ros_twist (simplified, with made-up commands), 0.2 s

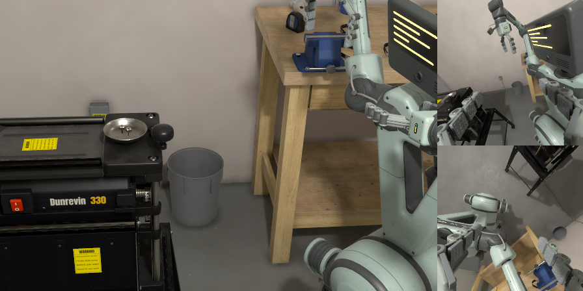R 220 -250 585, 0 0 -100, 0 -100 0, 116. L 380 81 593, -37 -90 -22, -91 40 -9, 116. Camera 1396 752 1214, -55 -65 -53, -78 63 4

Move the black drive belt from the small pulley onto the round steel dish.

right_twist: {linear: {x: 0.000, y: 0.001, z: -0.050}, angular: {x: 0.00, y: 0.00, z: 0.00}}
right_gripper: {position: 0.116}
left_twist: {linear: {x: 0.000, y: 0.000, z: -0.050}, angular: {x: 0.00, y: 0.00, z: 0.00}}
left_gripper: {position: 0.116}
